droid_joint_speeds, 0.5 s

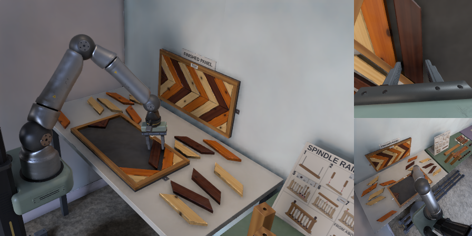R joints -18 37 -43 112 35 38 91, 513 -148 25, 8 -9 -99, -69 72 -12, 53. Torso joints 451. Base. Camera -322 -1102 888, 62 62 -49, 73 -68 6

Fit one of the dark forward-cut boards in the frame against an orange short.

[0.08, 0.00, 0.01, 0.00, 0.01, -0.10, -0.08, 0.52, 0.000, 0.000, 0.000, 0.000]
